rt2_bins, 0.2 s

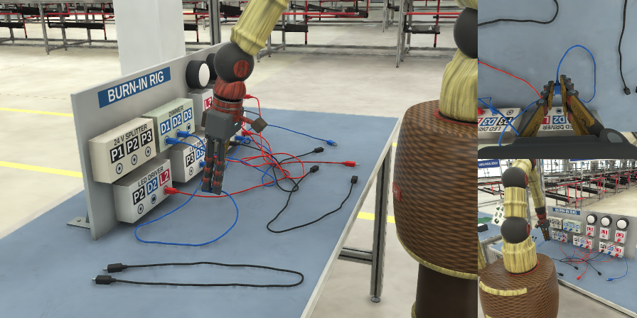R 634 64 100, 20 -8 -98, 39 92 0, 14. Camera 572 1162 558, 1 -94 -35, -100 1 -4

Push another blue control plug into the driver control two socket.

0 149 119 137 128 128 129 255
